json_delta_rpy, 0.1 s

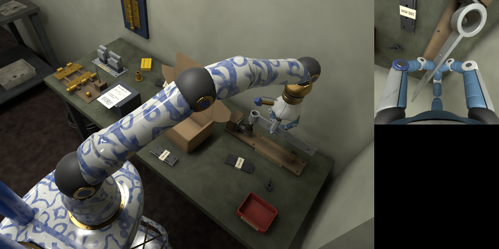R 520 -407 133, 1 -1 -100, 96 -27 1, 2, tips 0 -11 132, 6 5 131, -5 5 132. Base. Camera -105 -333 810, 58 24 -78, 42 -91 4

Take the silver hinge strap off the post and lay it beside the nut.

{"arm": {"position": {"x": -19.0, "y": -4.0, "z": -6.0}, "rotation": {"roll": -0.2, "pitch": -0.1, "yaw": -1.2}, "grip": 0.05}}
